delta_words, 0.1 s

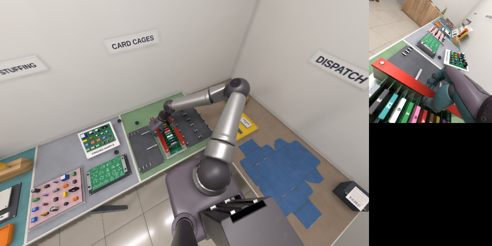R -178 731 395, -1 100 2, -89 0 -45, 20, tips 15 23 124, 24 57 126, 7 58 126, -10 42 56, -22 42 51. Base. Camera 823, 0 84 55, 100 0 0

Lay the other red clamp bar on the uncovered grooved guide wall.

R down 2 away 2 close 15t502519495i498489496m498490495r500499500l500500500
